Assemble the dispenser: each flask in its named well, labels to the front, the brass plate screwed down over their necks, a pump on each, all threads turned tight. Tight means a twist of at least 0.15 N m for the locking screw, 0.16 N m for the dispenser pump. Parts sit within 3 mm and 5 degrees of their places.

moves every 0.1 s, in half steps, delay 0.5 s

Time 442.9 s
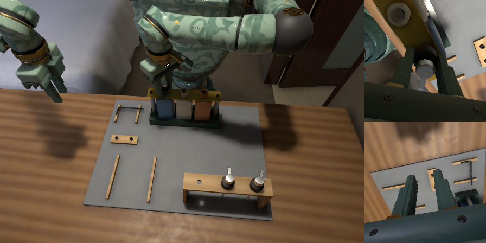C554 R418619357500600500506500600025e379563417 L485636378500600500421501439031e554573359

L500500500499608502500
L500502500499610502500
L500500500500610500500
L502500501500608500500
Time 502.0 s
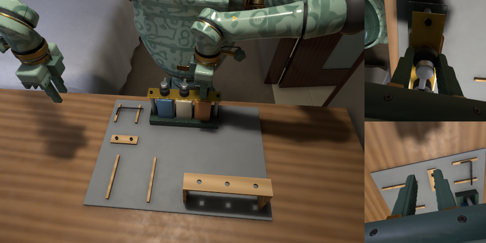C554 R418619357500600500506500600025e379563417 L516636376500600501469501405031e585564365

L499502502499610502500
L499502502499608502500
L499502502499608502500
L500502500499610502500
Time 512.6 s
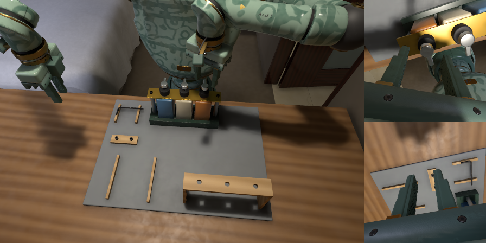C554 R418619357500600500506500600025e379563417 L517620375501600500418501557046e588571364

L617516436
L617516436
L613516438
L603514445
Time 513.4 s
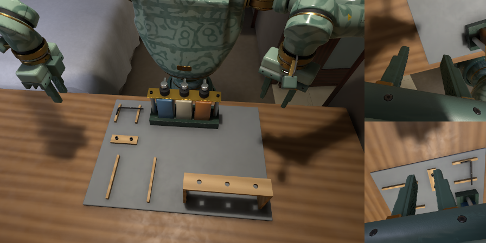C554 R418619357500600500506500600025e379563417 L560617349499600500418499557046e621579385

hold
hold
hold
hold
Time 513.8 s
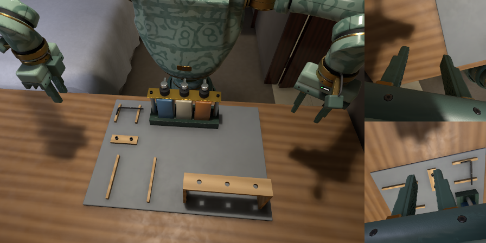C554 R418619357500600500506500600025e379563417 L577619340499600500418499557046e626583390

hold
hold
hold
hold
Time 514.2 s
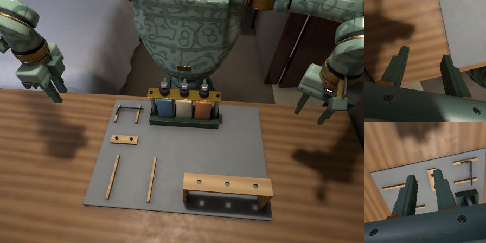C554 R418619357500600500506500600025e379563417 L578619340500600500418500557046e626583390

hold
hold
hold
hold
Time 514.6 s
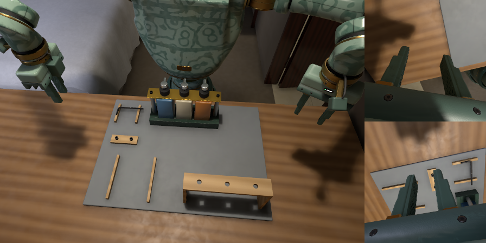C554 R418619357500600500506500600025e379563417 L578619339500600500418500557046e626583390

done
